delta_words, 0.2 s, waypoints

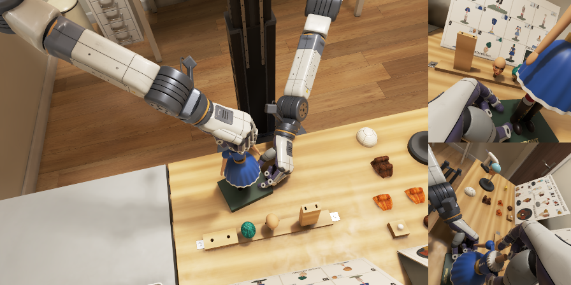R -43 617 409, 0 100 0, 100 0 -9, 28, tips 15 17 124, 15 77 125, 6 44 74, -10 40 66, -21 39 60. L -2 833 423, -75 56 -35, -41 2 91, 11, tips 18 -29 124, 17 -66 125, 6 -44 73, -10 -41 65, -21 -39 58. Base. Camera 861, -13 82 55, 99 15 0

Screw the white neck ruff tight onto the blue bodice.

R left 1 down 1 near 1 tipaway 0 close 7t500504501i500495500m500500500r500500500l500500500 L left 1 down 10 away 3 tipaway 1 tipright 1 open 5t498503501i498498500m500500500r500500500l500500500
